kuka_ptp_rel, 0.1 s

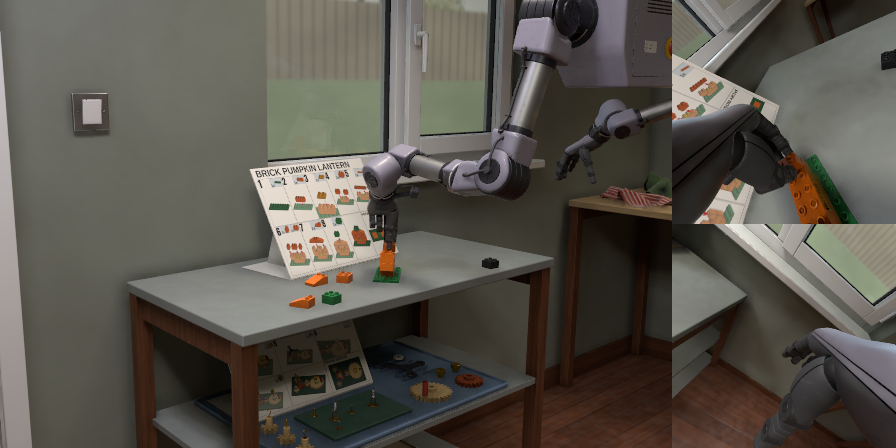R joints -41 68 124 17 -40 54, 364 -428 198, 0 0 -100, 100 0 0, 96, tips 15 -12 123, 26 105 124, 5 106 125, -16 106 122, -40 102 103. L joints 0 17 98 44 -72 -49, 441 284 76, 0 -1 -100, -66 75 0, 10, tips 15 -34 124, 22 -59 126, 5 -59 125, -12 -43 55, -28 -40 50. Torso joints 657. Base. Camera -910 1601 477, 75 -63 -18, -64 -77 0

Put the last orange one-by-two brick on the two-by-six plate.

R: PTP_REL {A1 -0.05, A2 0.08, A3 -0.01, A4 -0.04, A5 0.05, A6 0.10}
L: PTP_REL {A1 -0.01, A2 -0.15, A3 -0.29, A4 -0.07, A5 0.20, A6 -0.23}
L: GRIP(0.0)
L: SET_thumb({thumb_x 1.5, thumb_y -6.5, thumb_z -5.0})
L: SET_index({index_x -0.5, index_y 3.5, index_z -2.0})
L: SET_middle({middle_x 0.0, middle_y 3.0, middle_z -2.0})
